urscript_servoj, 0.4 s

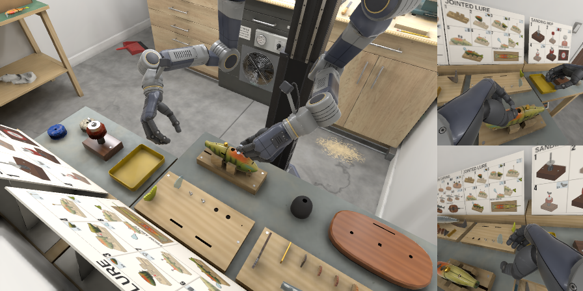R joints 48 9 -26 91 57 -75 -7, 482 -181 986, 0 75 -67, 100 0 0, 38, tips 15 20 124, 21 73 125, 4 73 125, -13 74 121, -28 76 110. L joints 62 -20 -54 111 31 -68 -2, 414 27 997, 0 -71 -70, -100 0 0, 1, tips 16 -35 125, 16 -57 126, 7 -44 66, -10 -42 59, -22 -41 53. Torso joints 725. Base. Camera 878 237 1569, -56 -35 -75, -55 84 2
servoj([0.8418, 0.1584, -0.4598, 1.5892, 0.9990, -1.3133, -0.1278]) # right
rq_move(154) # right
set_thumb([0.015, 0.020, 0.124]) # right
set_index([0.021, 0.073, 0.125]) # right
set_middle([0.004, 0.073, 0.125]) # right
set_ring([-0.013, 0.074, 0.121]) # right
set_little([-0.028, 0.076, 0.110]) # right
servoj([1.0783, -0.3420, -0.9455, 1.9392, 0.5472, -1.1821, -0.0374]) # left
rq_move(253) # left
set_thumb([0.016, -0.035, 0.125]) # left
set_index([0.016, -0.057, 0.126]) # left
set_middle([0.007, -0.044, 0.066]) # left
set_ring([-0.010, -0.042, 0.059]) # left
set_little([-0.022, -0.041, 0.053]) # left
set_torso([0.725])
set_base([0.000, 0.000, 0.0000])

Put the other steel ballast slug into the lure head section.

servoj([0.8416, 0.1579, -0.4599, 1.5869, 0.9992, -1.3116, -0.1298]) # right
rq_move(153) # right
set_ring([-0.012, 0.073, 0.121]) # right
servoj([1.0823, -0.3172, -1.2102, 1.9792, 0.1489, -1.1621, 0.1736]) # left
rq_move(255) # left
set_thumb([0.017, -0.042, 0.123]) # left
set_index([0.017, -0.050, 0.124]) # left
set_middle([0.007, -0.044, 0.067]) # left
set_ring([-0.010, -0.041, 0.060]) # left
set_little([-0.021, -0.041, 0.054]) # left
set_torso([0.726])
